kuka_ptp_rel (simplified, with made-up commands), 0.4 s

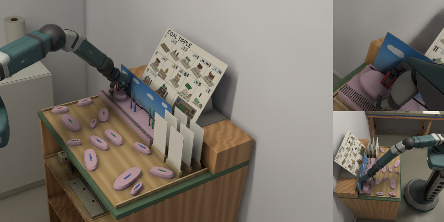R joints -28 74 59 7 22, 710 375 73, -3 24 -97, 98 18 1, 37, tips 17 9 124, 15 76 125, 6 45 63. Torso joints 807. Camera -8 -1338 1161, 42 73 -54, 89 -46 7

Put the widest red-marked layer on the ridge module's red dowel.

PTP_REL {A1 0.00, A2 0.93, A3 -0.74, A4 -0.19, A5 0.00}
GRIP(22.2)
SET_thumb({thumb_x -1.3, thumb_y -1.1, thumb_z 0.0})
SET_index({index_x -0.1, index_y 1.3, index_z 0.7})
